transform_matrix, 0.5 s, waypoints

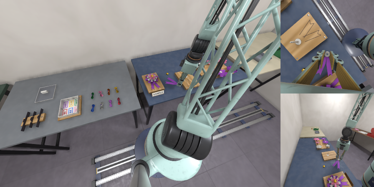R 352 -349 65, 0 -1 -100, -59 81 -1, 23. Base. Camera 42 179 689, 49 -24 -84, -44 -90 0
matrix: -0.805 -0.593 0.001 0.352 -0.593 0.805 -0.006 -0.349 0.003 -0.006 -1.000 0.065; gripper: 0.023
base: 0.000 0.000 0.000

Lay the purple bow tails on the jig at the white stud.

matrix: -0.543 -0.840 -0.001 0.362 -0.840 0.543 0.002 -0.373 -0.001 0.002 -1.000 0.109; gripper: 0.017
